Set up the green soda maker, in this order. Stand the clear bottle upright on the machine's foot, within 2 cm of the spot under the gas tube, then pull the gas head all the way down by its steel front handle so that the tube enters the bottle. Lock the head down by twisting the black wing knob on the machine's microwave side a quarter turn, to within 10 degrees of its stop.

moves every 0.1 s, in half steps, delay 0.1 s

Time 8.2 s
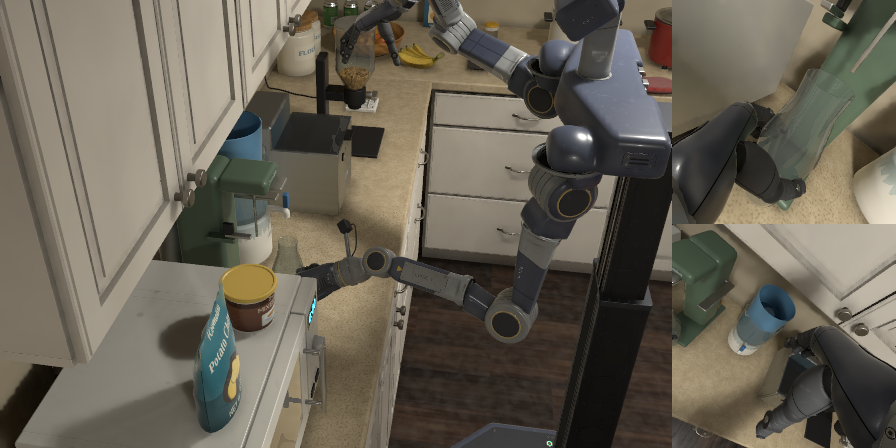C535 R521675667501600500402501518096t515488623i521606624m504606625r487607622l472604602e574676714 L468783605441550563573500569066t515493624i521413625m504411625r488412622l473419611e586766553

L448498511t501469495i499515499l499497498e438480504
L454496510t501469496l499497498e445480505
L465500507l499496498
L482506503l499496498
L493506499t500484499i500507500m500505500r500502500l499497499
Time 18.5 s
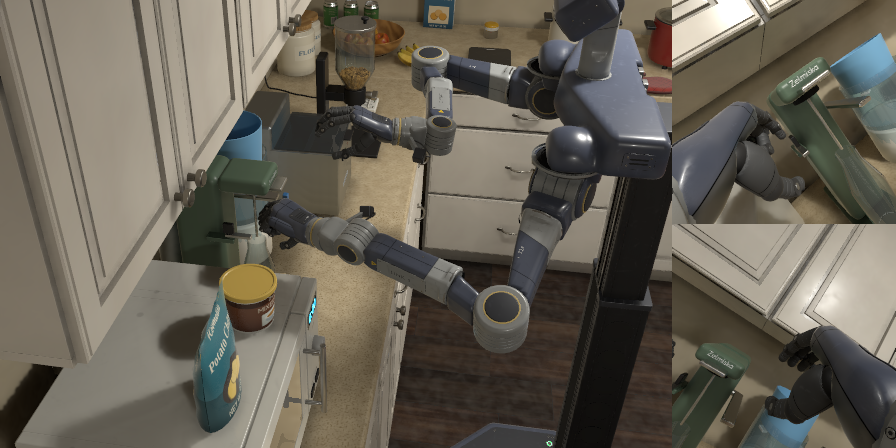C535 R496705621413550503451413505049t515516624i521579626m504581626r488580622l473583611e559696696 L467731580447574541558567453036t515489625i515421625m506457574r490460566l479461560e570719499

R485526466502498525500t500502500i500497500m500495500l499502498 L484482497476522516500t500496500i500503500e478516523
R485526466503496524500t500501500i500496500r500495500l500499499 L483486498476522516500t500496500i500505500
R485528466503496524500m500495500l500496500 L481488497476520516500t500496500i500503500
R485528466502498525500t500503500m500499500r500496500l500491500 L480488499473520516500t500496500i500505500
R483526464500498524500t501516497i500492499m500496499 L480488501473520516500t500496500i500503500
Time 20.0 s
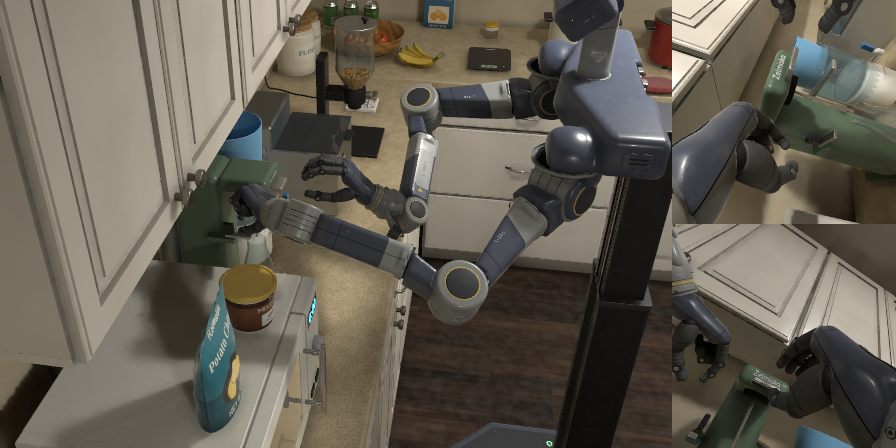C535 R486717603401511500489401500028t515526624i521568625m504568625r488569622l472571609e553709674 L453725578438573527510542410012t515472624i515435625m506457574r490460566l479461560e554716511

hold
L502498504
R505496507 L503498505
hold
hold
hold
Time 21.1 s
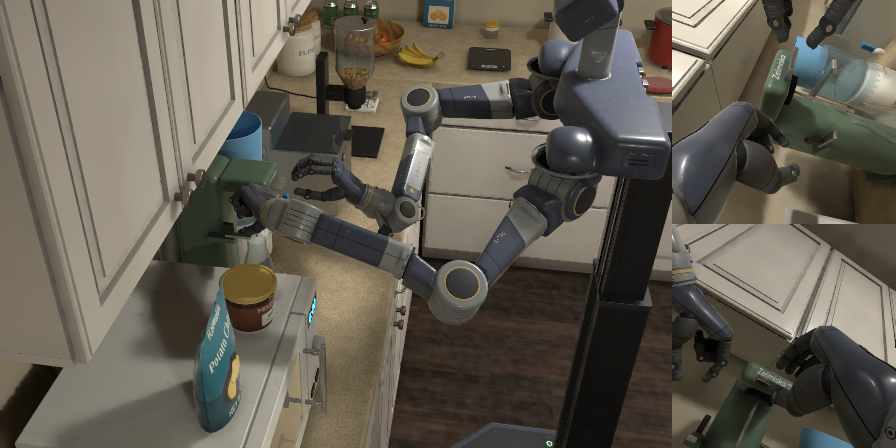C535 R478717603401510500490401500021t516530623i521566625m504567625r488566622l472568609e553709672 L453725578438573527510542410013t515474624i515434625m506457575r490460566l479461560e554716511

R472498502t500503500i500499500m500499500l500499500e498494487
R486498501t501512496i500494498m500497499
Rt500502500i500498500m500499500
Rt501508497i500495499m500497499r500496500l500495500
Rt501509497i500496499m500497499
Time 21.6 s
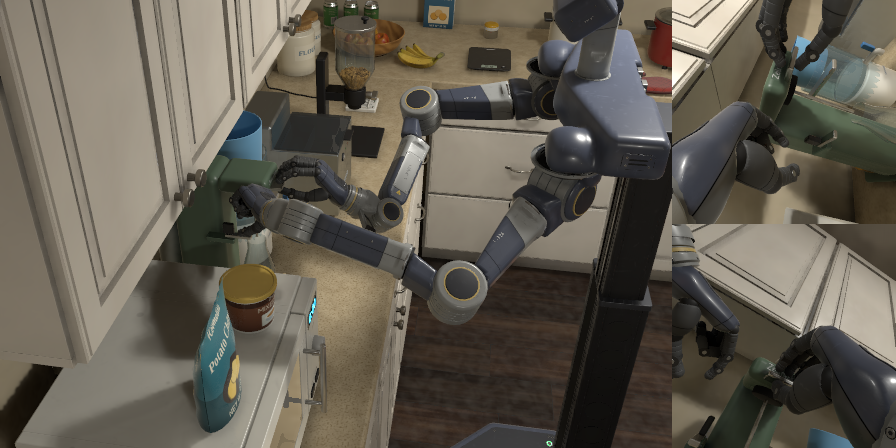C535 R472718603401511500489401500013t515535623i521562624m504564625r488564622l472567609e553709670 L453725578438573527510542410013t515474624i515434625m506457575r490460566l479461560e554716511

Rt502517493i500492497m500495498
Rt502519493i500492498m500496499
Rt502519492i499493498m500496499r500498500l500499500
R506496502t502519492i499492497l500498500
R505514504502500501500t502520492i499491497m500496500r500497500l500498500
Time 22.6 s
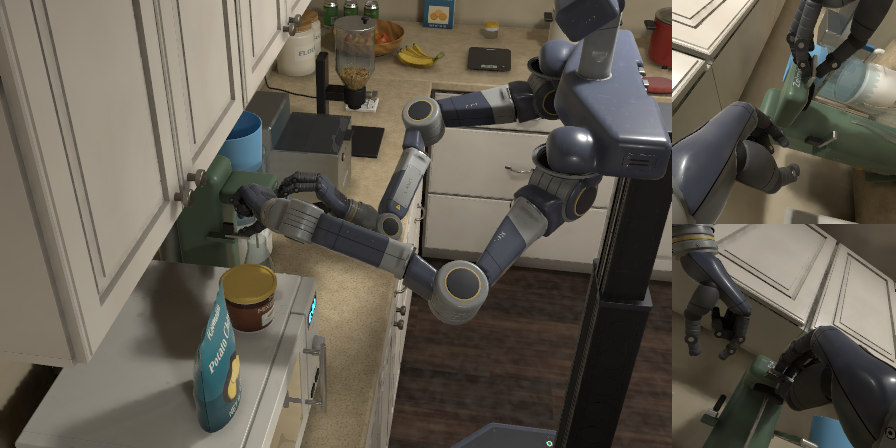C535 R472731603400509500491400499003t516541622i521559624m504559624r487559622l472558609e555718666 L453725578438573527510542410013t515474624i515434625m506457575r490460566l479461560e554716511

R503580503e516544466
R503574503
R503558503
R502542501
R503532503
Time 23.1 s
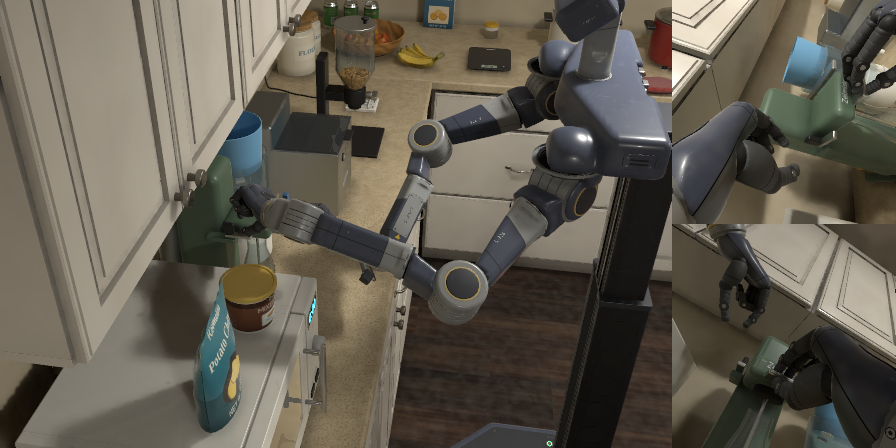C535 R473748603400509500491400500003t516540623i521558625m504559624r487558621l472558609e559727659 L453725578438573527510542410013t515474624i515434625m506457575r490460566l479461560e554716511

R503526503t501515493i499489496m500495498r500498499 L500500506
R502518501t500505498i500496499m500498499r500499500 L499504520
R506510502t500499500i500501500m500501500r500501500l500501500 L495510536
R521502503t500498500i500502500m500502500r500502500l500503500 L492514549e480496523
R540498506t501500500i500500499m500500499r500500499l500501500 L491516553
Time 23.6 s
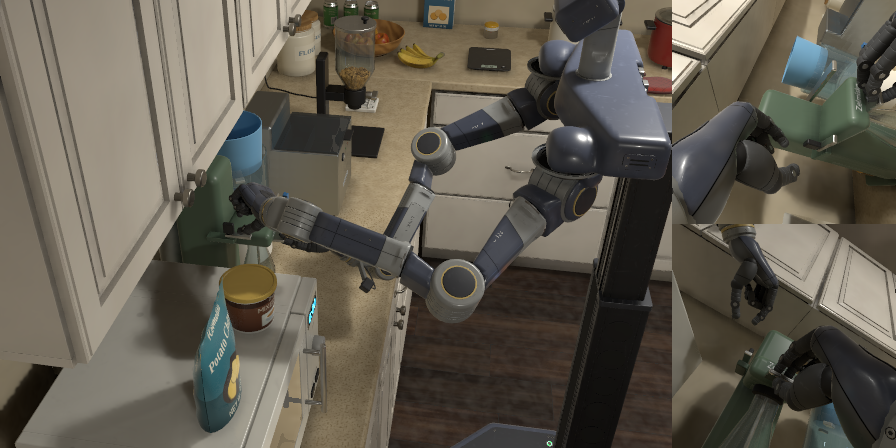C535 R473752603400509500491400500006t516539623i521560625m504560625r487560622l472558609e559729658 L452727583438574527510542410013t515474624i515434625m506457575r490460566l479461560e551716515

R557490523498494499500t500499500i500500499m500501500r500501500l500502500 L495510543
R567484542498490499500t500493500i500505500m500505500r500506500l500508500 L499506531
R565480562500486500500t499483501i500514501m500514501r500511500l500513500 L503500518
R561482574500482500500t499491502i500506501m500505501r500505500l500507500
R551484573499480502500t500488502i500510501m500510501r500510500l501510500e523486605
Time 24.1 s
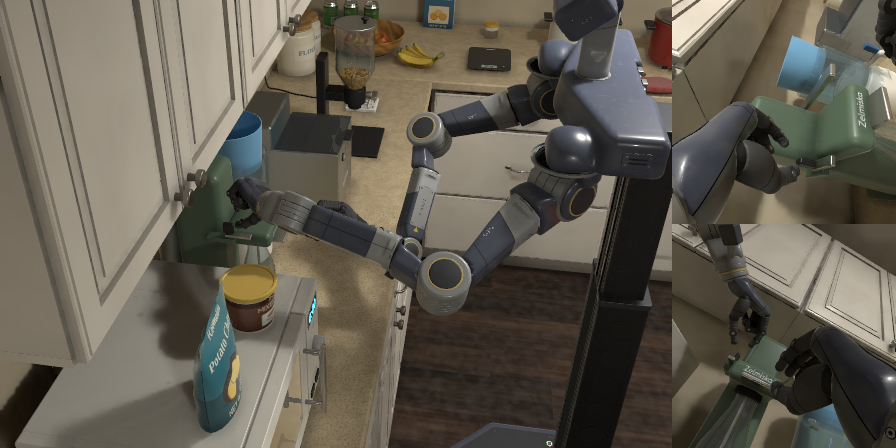C535 R489749613401511491489401499026t515528623i521569625m504569625r487568621l472569609e560724682 L450729592438574527510542410013t515474624i515434625m506457575r490460566l479461560e549717518

R544486562499482502500t500495500i500504500m500504500r500505500l501505500e535498594
R533490544500488500500t500487500i500512500m500512500r500512500l501512500e529496567 L502498501
R522492530500492500500t500482500i500517500m500516500r500516500l500516499e521498542
R511496515i500513500m500513500r500514500e514506520
hold
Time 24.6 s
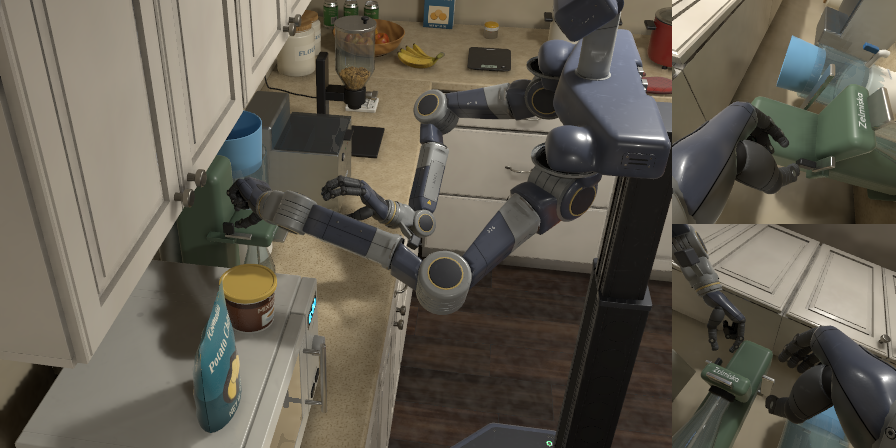C535 R497746625403511479490401498061t515510625i521586626m504586625r487585622l472587609e567723698 L450729592438573527510542410013t515474624i515434625m506457575r490460566l479461560e549717518

hold
Rl500501500
hold
hold
hold
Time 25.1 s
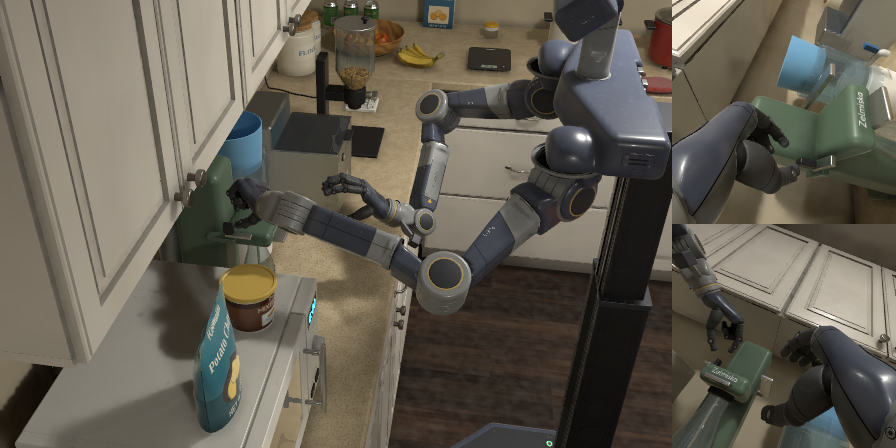C535 R497746625403511479490401498070t515504625i521589625m504589625r487589621l472592608e567723698 L450729592438573527510542410013t515474624i515434625m506457575r490460566l479461560e549717518

hold
L504498501
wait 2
L497508503t500499500
L489518506t500494499i500505499m500500499r500500499l500500499
L485524508t500498500i500501500r500501500l501500500
L485524505t501493499i501506499m500500499r500500499l500500499
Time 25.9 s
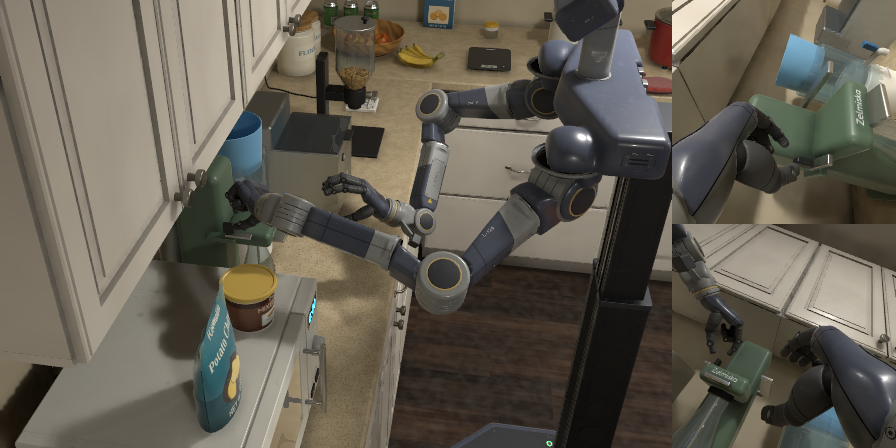C535 R498746625403511479489401498070t515504625i521589625m504589625r487589621l472592608e567723698 L448732592438574527510542410009t515471624i515436625m506457574r490460566l479461559e547718521

L489520506t500501501i500500501m500500501r500500501l500500501
R504498501 L492516506t500493498i500506498m500500499r500500499l500500499
L496508505t499503500i499498500m500500501r500500501l500500501
L502502501
Lt500504501
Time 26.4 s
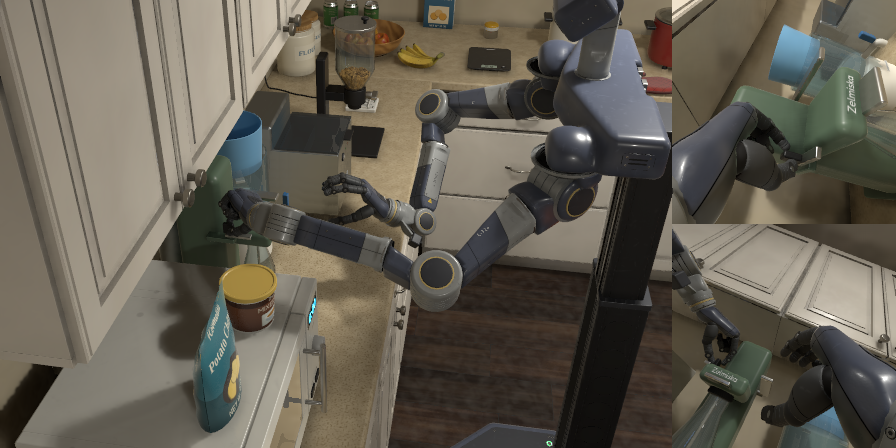C535 R498746625403511479489401498070t515504625i521589625m504589625r487589621l472592608e567723698 L445737593438573527510542410006t515469624i516438624m506457574r490460566l478461559e546720524

Lt500498501i500501501
Lt500495501i500502501
Lt500494500i500504500
Lt500498500i500505500
Li501505500
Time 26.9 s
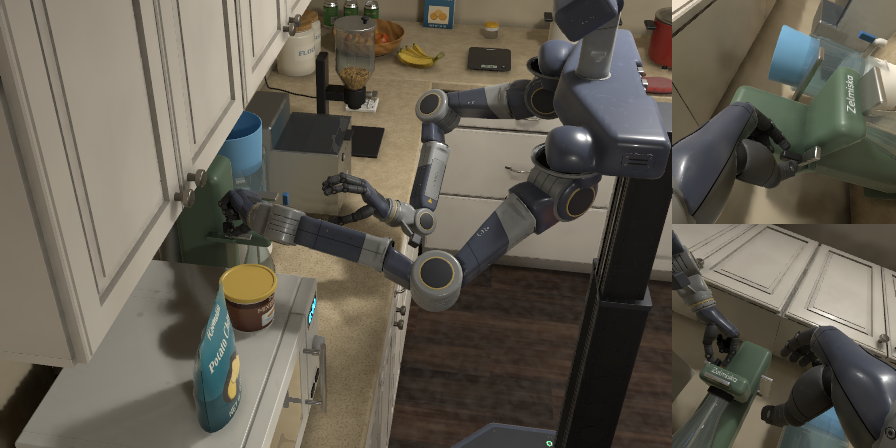C535 R498746625403511479489401498070t515504625i521589625m504589625r487589621l472592608e567723698 L445737593438573527510542410004t514468625i515439625m506457575r490460567l478461560e546720524

Li501505500
Lt500496499i500502499
Lt501486496i501509496m500500498r500500498l501500498
Lt503477491i503518492m500500497r500500497l501500497
Lt504472488i504523489m500500497r500500497
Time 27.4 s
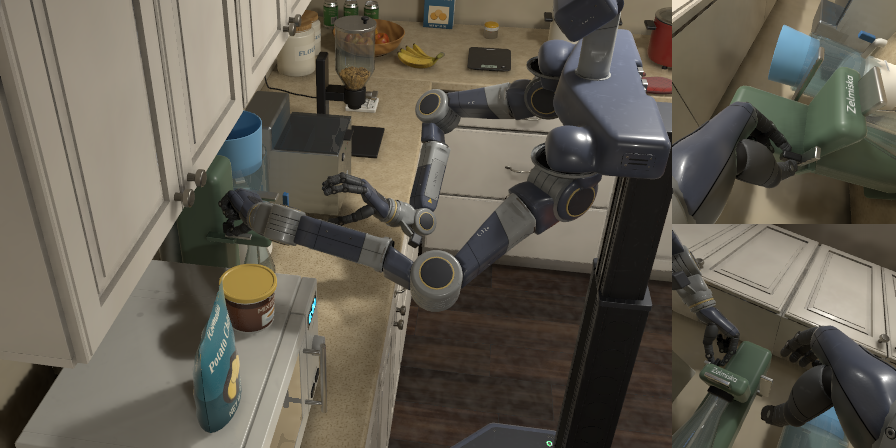C535 R498746625403511479489401498070t515504625i521589625m504589625r487589621l472592608e567723698 L445737593438574527510542410001t514466625i516444625m506457574r490460565l479461559e546720524

L504496501501500498500t504474489m500500497r500500497l501500497
L503494503507496492500t505475490m500500497r500500497
L503494503512490484500m500500497r500500497l501500498e494488500
L503494503516484479500m500500497r500500497l500500498
L502494501518482476500
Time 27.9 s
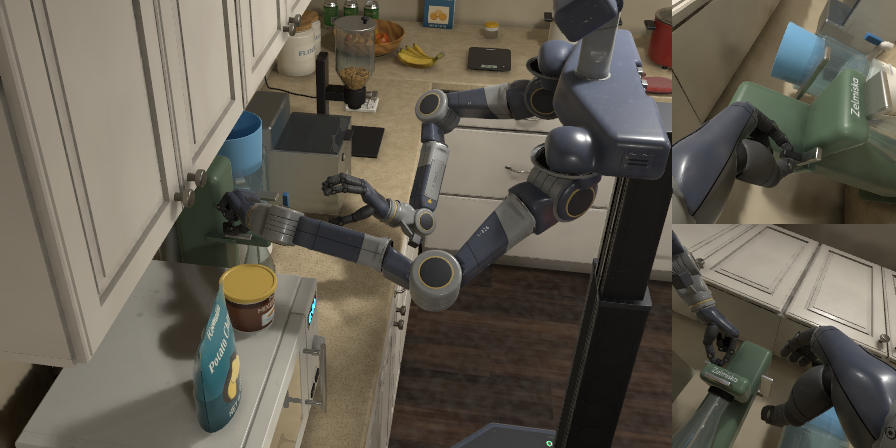C535 R497746625403511479489401498070t515504625i521589625m504589625r487589621l472592608e567724698 L444737593443577529518546413000t513464624i519445625m506457569r490460561l479461555e546719523

L502494501522482474500t507475490m500500497r500499497l500500498
L502494501522482474500
L502494501519482474500t510475490m500500497l500499498
L500494500519482474500t512476490r499499498
L500494500519482474500e494484500
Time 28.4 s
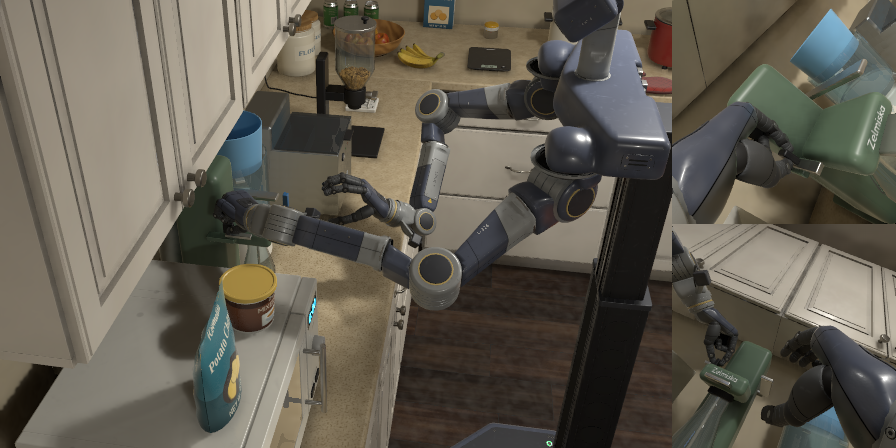C535 R498746625403511479489401498070t515504625i521589625m504589625r487589621l472592608e567723699 L444737593458583536544553428000t509463623i519445625m506456565r491459557l479460552e546717523

L500494500519480474500t514476490m500499499r499499499l500499499
L500494500521480476500
L501494498521482476500
L501496498522482474500t516476490m500499499r500498499l500499500
L500496497521480473500
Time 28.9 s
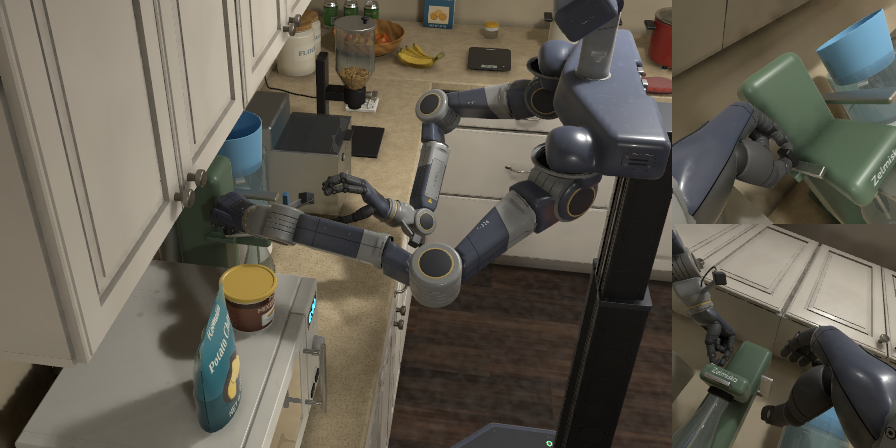C535 R498746625403511479489401498070t515504625i521589625m504589625r487589621l472592608e567723698 L444737593471584545568551448000t509462623i519445625m506455563r490458556l478459551e546714521

L500496497521480473500
L500496497522482474500t518477491i502523489
L500496497522482474500e497486500
L500498497522480474500
L503498497521482476500t510477490i505522490
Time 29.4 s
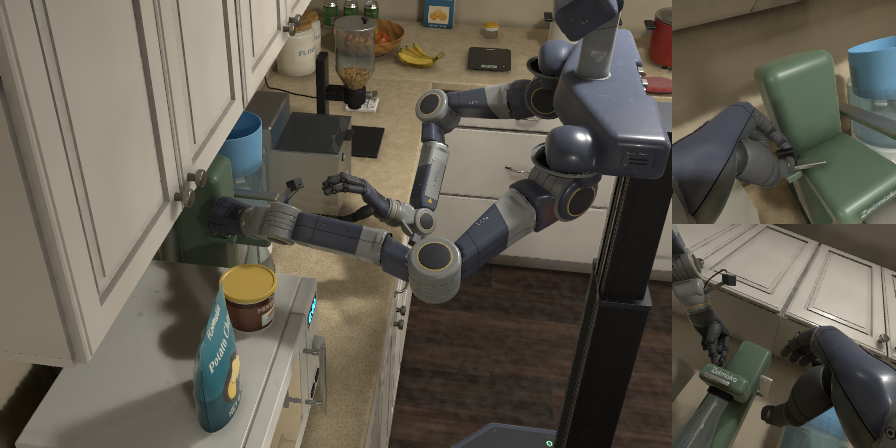C535 R497746626403511479489401498070t515504625i521589625m504589625r487589621l472592608e567723698 L444737593483580557588539471000t520462624i516443625m506455562r490457556l478458551e545710521

L507498498521482476500t500486495i503516493
L506498500519482474500t499485494i504519492
L504498498519482474500t499482493i504522490
L504498498521482473500t500479491i503525488
L504498498519482474500t499482493i500523489
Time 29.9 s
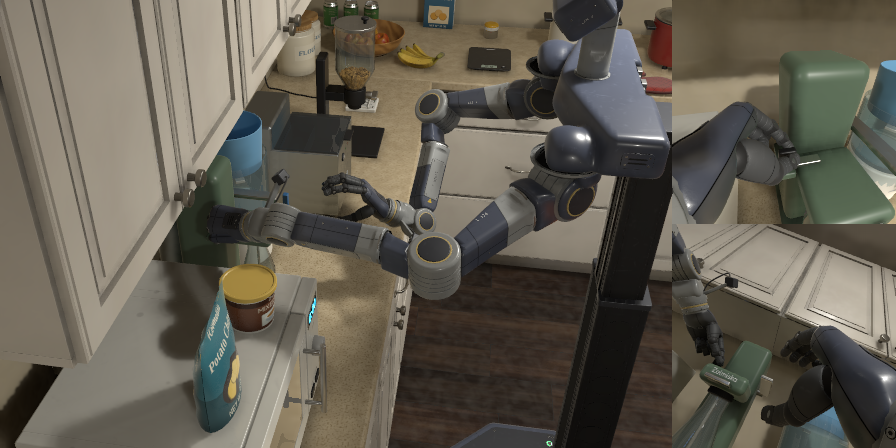C535 R497746625403511479489401498070t515504625i521589625m504589625r487589621l472592608e567723698 L444737593491571570598520494000t521462624i519443626m506455562r490457556l478458551e545707520

L504498498516484479500t500490497i500515494e496484502
L503498497512488486500t500495498i500509497
Lt501498499i500503499
L505500497t502499500i501499500
Lt502500500i501498500
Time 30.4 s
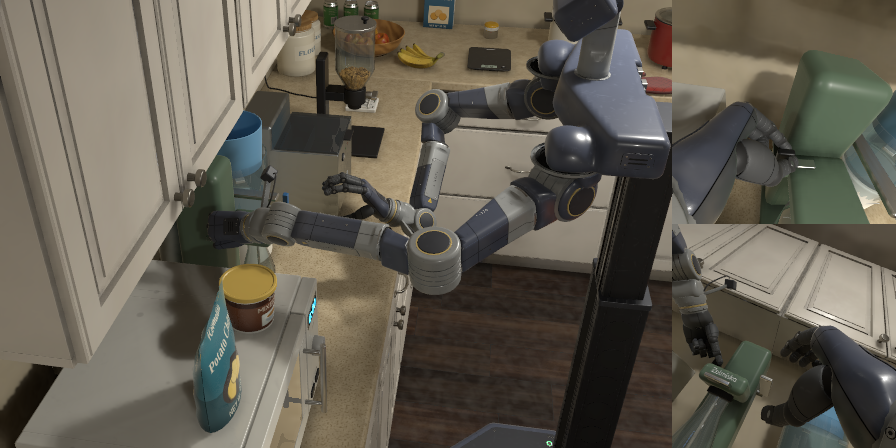C535 R498746626403511479489401498070t515504625i521589625m504589625r487589621l472592608e567723698 L444737593492564577600506505001t518464624i516442626m506455562r490457556l478458551e545705519

Lt501502500i501497500
Lt500504500i500497500
Lt498505500i499496500m500501505r500502504l501502503
L503498503t497504500i498497500m500502507l500501503
Lt497503500m500503505r500502507l501502505
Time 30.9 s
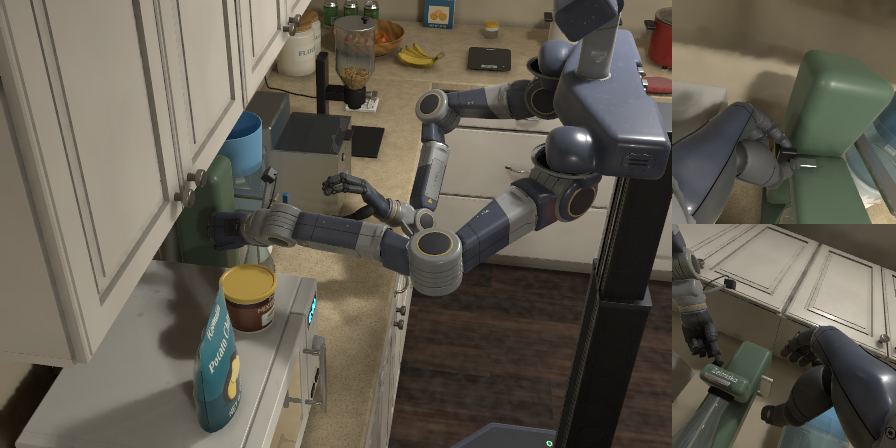C535 R498746625403511479489401498070t515504625i521589625m504589625r487589621l472592608e567723698 L444737592492564577600506505007t518468624i517436626m506456565r490458558l478459553e545705519

L503498503501500498500m500500505r500500504
L504496501500500500500t499504500i500497500m500499505r500500502l500500502
L508480497493506508500m500499504r500500502l500500502
L512466489487512518500t499503500i499498500
L523464483485514524500t499505500i499496500m500500501r500500502
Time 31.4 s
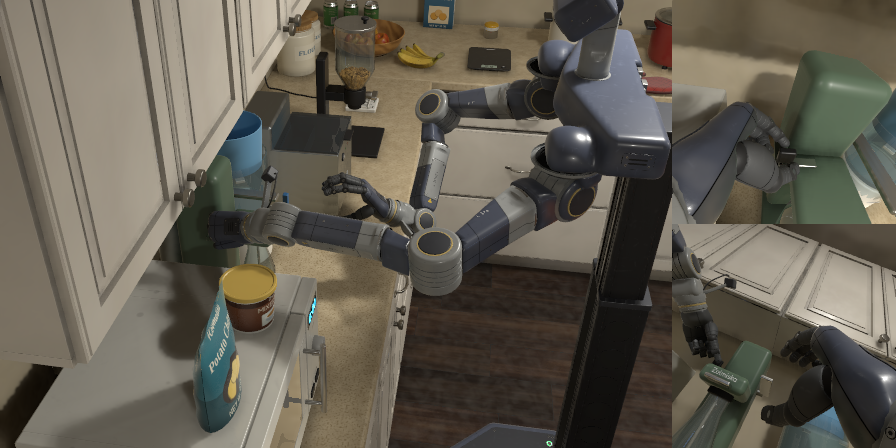C535 R497746625403511479489401498070t515504625i521589625m504589625r487589621l472592608e567723698 L444735592492566575599510502013t516473624i516433626m506457573r490459563l478460557e546705518

L533468481485516527500t500503500i500497500m500500501r500500502l501500502
L537472479484516528500t500507500i500493500e525502468
L537476479484516528500t500503500i500498500r500501501
L537476479484516528500t500508500i500493499
L538476480484516528500t500503500i500498499
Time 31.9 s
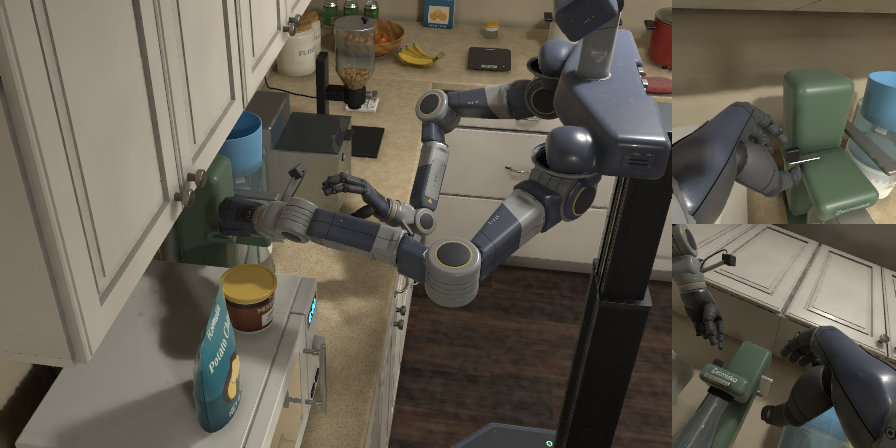C535 R498746625403511479490401498070t515504625i521589625m504589625r487589621l472592608e567723698 L452727585484574566593534484023t515479624i515427626m506457574r490460566l479461560e554706508

L538476480485518529500t500509500i500491500
L537478479485516527500t500503500i500497500
L530482484487512521500t500507500i500493500
L522486490491510516500
L513494498
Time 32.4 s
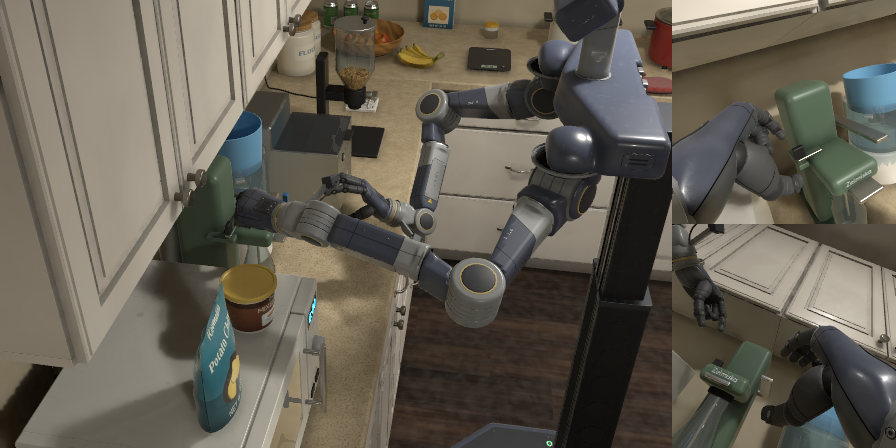C535 R498746625403511479490401498070t515504625i521589625m504589625r487589621l472592608e567723698 L460722579474577558579552466036t515488624i515418625m506457574r490460566l479461560e561711503

hold
L503498503500500500500
hold
hold
hold
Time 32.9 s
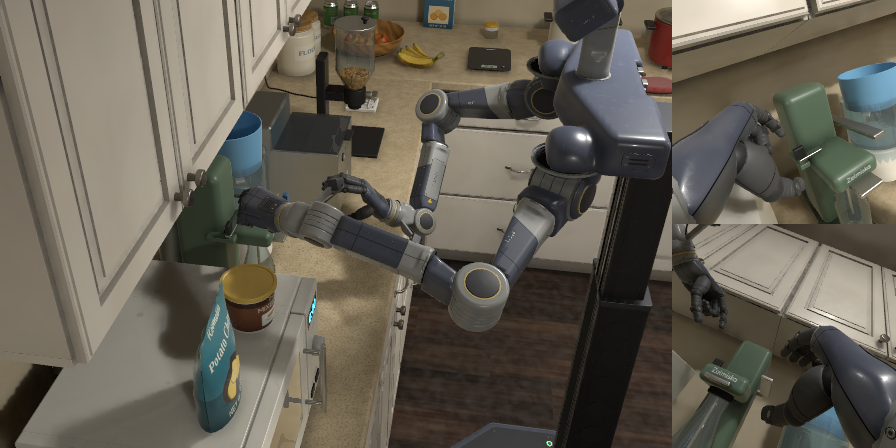C535 R497746625403511479489401498070t515504625i521589625m504589625r487589621l472592608e567723698 L461722579473577557577553465039t515491624i515416625m506457574r490460566l479461560e561712503

hold
hold
hold
hold
hold
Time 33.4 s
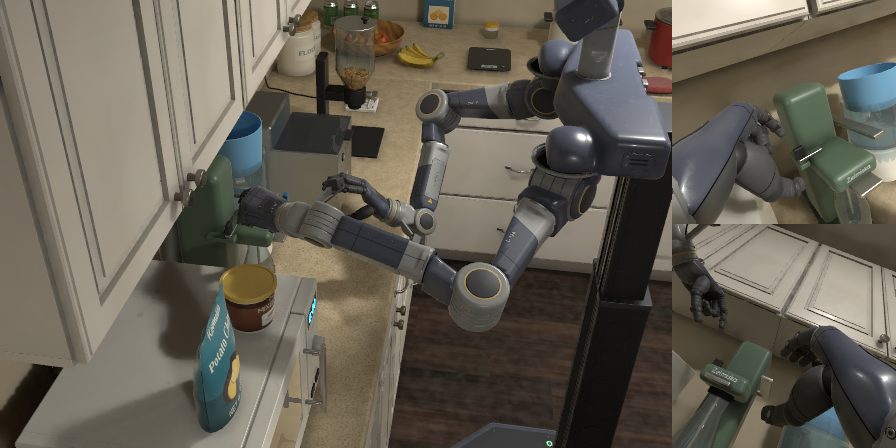C535 R498746625403511479489401498070t515504625i521589625m504589625r487589621l472592608e567723698 L461722579473577558577553465039t515491624i515416625m506457574r490460566l479461560e561712503

hold
hold
hold
hold
hold
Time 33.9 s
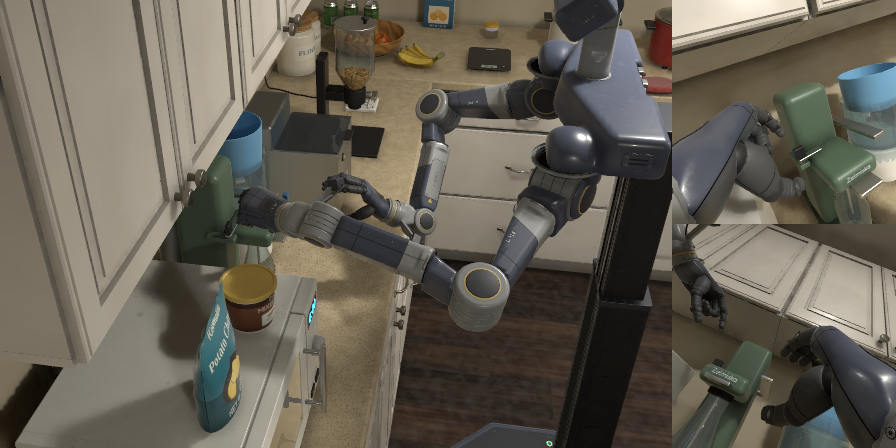C535 R498746625403511479489401498070t515504625i521589625m504589625r487589621l472592608e567723698 L461722579473577558577553465039t515491624i515416625m506457574r490460566l479461560e561712503

done
